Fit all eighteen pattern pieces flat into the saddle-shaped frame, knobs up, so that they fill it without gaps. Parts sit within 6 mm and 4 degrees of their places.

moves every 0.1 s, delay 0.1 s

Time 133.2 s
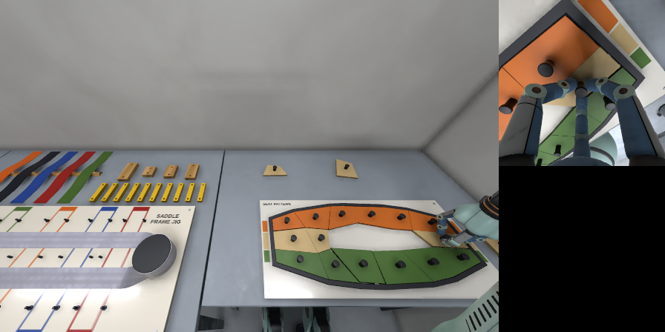C546 R654632298502600495515495401017t500482646i514507646m485508646e589524263 E500546

Ri505503501
hold
hold
R500491500
R501483500500499500500
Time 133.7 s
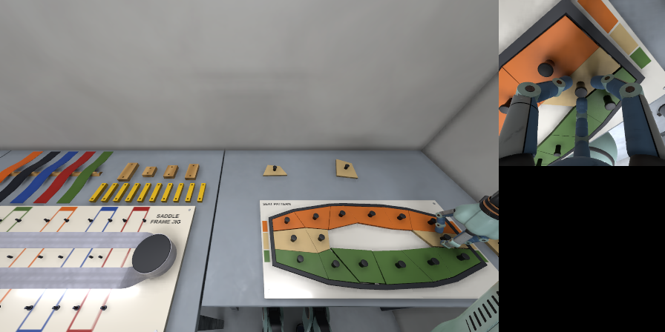C546 R654632298502600495515495401031t500476646i520511647m479512646e589524263 E500546

R504480500500496500500
R510483499500491501500
R521490498500483501500
R531497498500474501500
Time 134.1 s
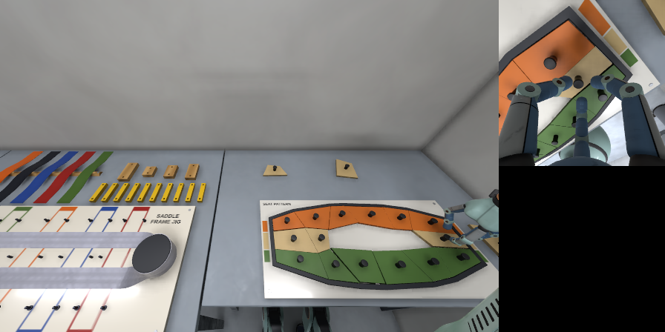C546 R658624298502600496525496403031t500476646i520511647m479512646e590524262 E500546

R543500497501464502500
R552500497501457502500
R557500496501454501500
R555501496501454500500
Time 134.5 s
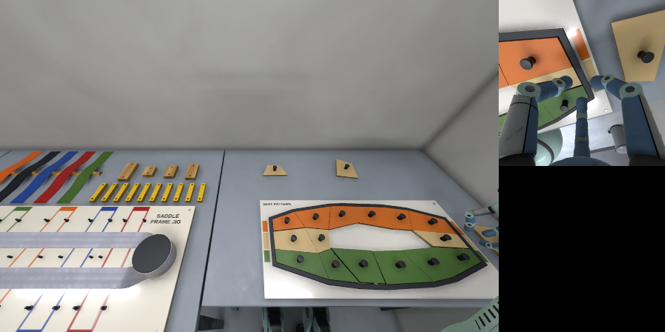C546 R674624297500600498567498426031t500476646i520511647m479512646e601531263 E500546

R546503496501460500500
R536506497501468500500
R525508499501479500500
R515508499500488500500
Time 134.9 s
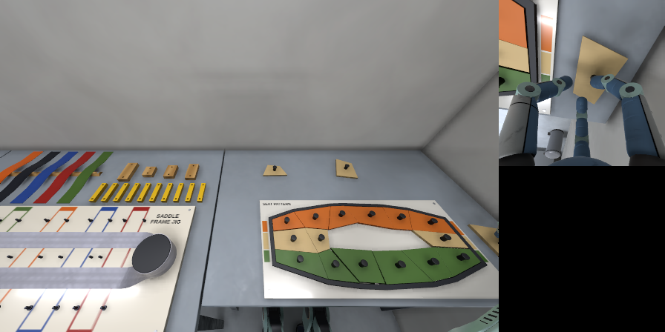C546 R696625295500600500598501479031t500476646i520511647m479512646e618547262 E500546

R507505499500494499500
hold
hold
hold
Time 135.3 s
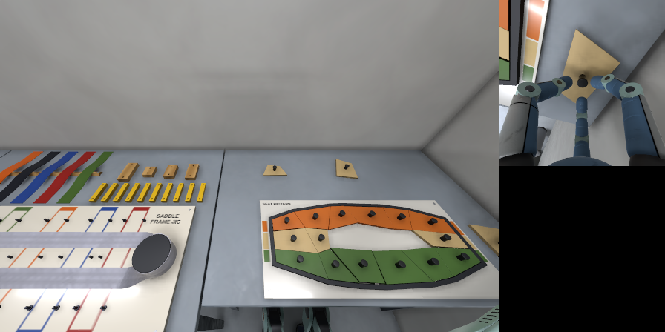C546 R699627295500600500599500487031t500476646i520511647m479512646e620548262 E500546

R501505501
R501511500t500504500i495498500m504498500
R501514500
R501513500t500504500i495497500m504498500
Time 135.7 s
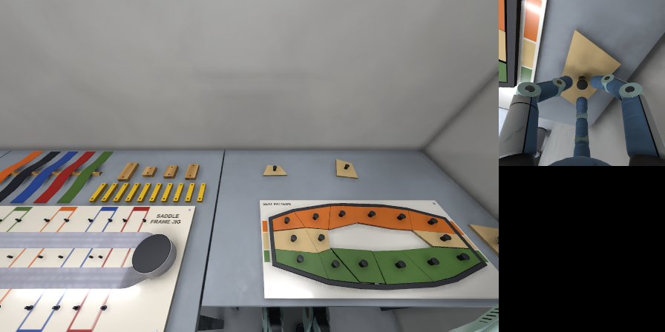C546 R699630295500600500599500487030t500477646i519511647m480512646e620549262 E500546

R500510500t500504501i495497500m504498500
R500506500t500504501i495497500m504498500
Rt500505500i495497500m504498500
R500501500t500506500i495497500m504497500
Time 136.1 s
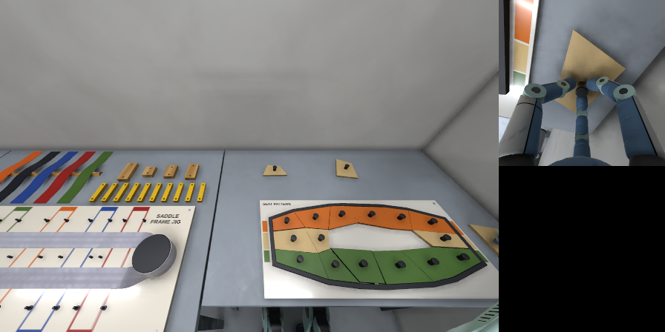C546 R699634295500600500599500487017t500482647i513508647m485509647e621550263 E500546

Rt500506500i495497500m504497500
Rt500501500i498499499m501499500
R500499500t500504497i493496495m506496496
R500494500t500508495i488493492m512494493
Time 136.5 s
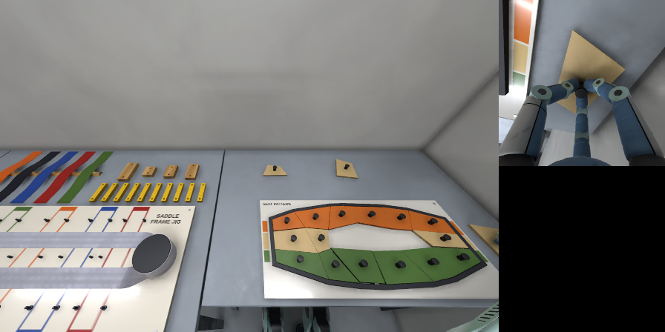C546 R699634295500600500599500487011t500486648i510506648m487508647e621550263 E500546

R499487500t500511494i486492491m514492492
R495479500500502500500
R488476500500504500500
R476479501500508500500
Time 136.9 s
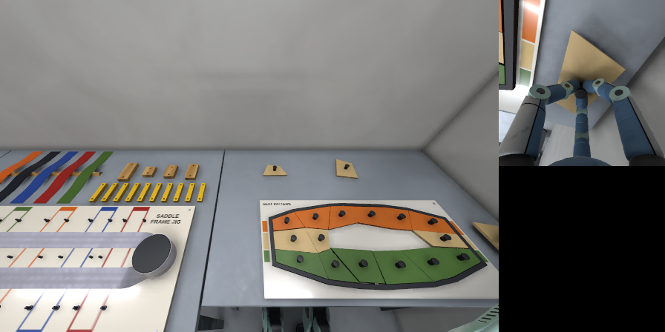C546 R698629295500600500599500486008t500487646i509505646m488507646e619548262 E500546

R465485502500512500500
R452491502500516501500
R441497503500519501500
R436499503500522500500
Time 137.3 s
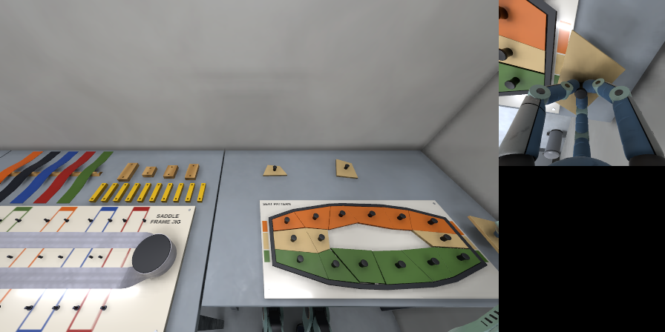C546 R684622296500600500595500469008t500487646i509505646m488507646e607535262 E500546

R437500503500522501500
R437500503500521501500
R437500503500521501500
R436500503500522501500
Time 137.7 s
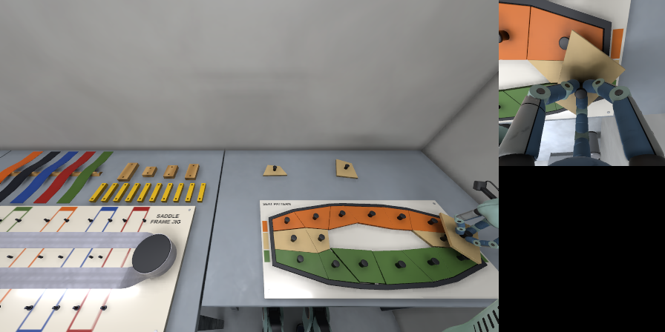C546 R656622297501600500580499440008t500487646i509505646m488507646e586521260 E500546

R437500503500522501500
R437499503500522501500
R437499503500522501500
R437500503500521501500
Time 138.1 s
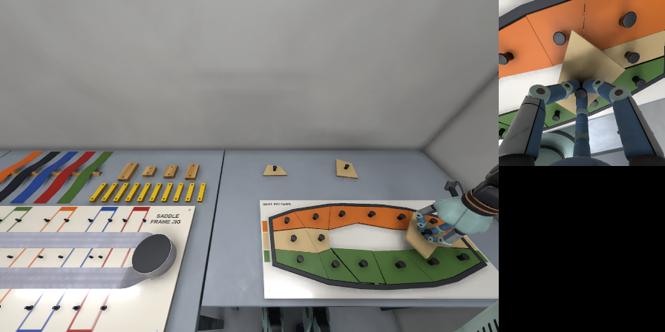C546 R628622298501600500556499417008t500487646i509505646m488507646e568513254 E500546

R437500503500521501500
R436500503500522502500
R438500503500522502500
R447503503500518501500
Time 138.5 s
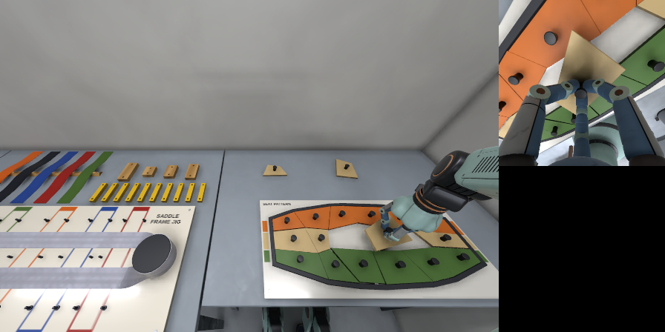C546 R597622299501600499523499403008t500487646i509505646m488507646e553509241 E500546

R458507502500514501500
R473513502500510501500
R484516502500506501500
R492512502
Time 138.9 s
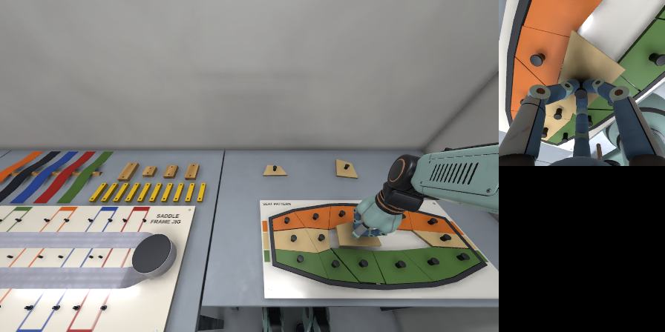C546 R582625299501600499505499400008t500487646i509505646m488507646e552508239 E500546

hold
R500500500500500501500
hold
hold
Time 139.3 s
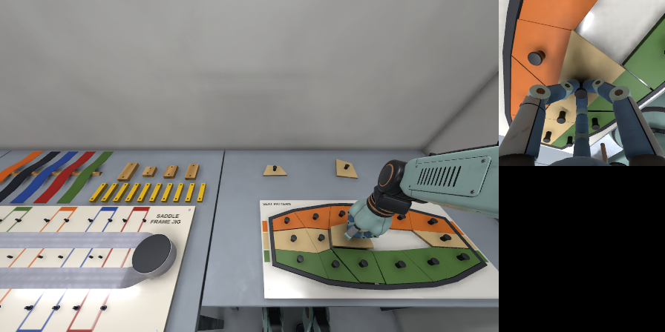C546 R580628299500600499503499400008t500487646i509505646m488507646e553508240 E500546

R501502499499501501500
R502504499
R502505500499501501500
R500505500
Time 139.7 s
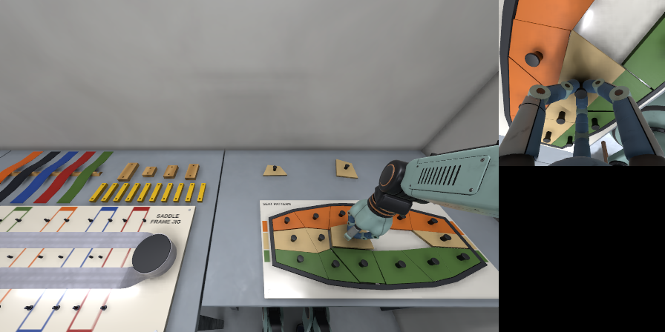C546 R580629299499600498502498400008t500487646i509505646m488507646e553509242 E500546

R500506500i488493493m513492492
R500507500
R498506500
R497505500t500507497i490495495m510494495
